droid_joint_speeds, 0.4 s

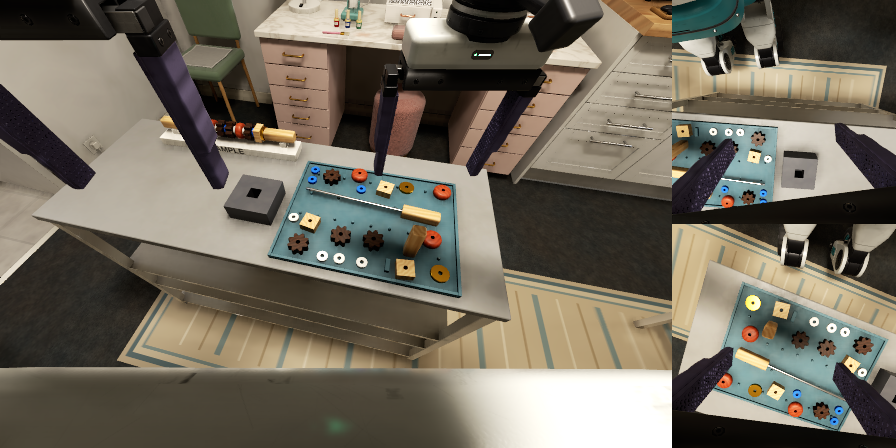R joints 112 35 -92 103 -70 97 -111, 420 -131 1008, 0 0 -100, 0 100 0, 128. L joints 139 48 -102 117 130 -97 68, 322 188 1085, 0 0 -100, 0 100 0, 128. Torso joints 300. Camera 142 0 1258, 57 0 -82, 0 -100 0

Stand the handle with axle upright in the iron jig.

[0.00, -0.01, 0.00, 0.00, 0.00, 0.00, 0.00, 0.00, 0.00, 0.01, 0.00, 0.00, 0.00, 0.00, 0.00, 0.00, 0.000]
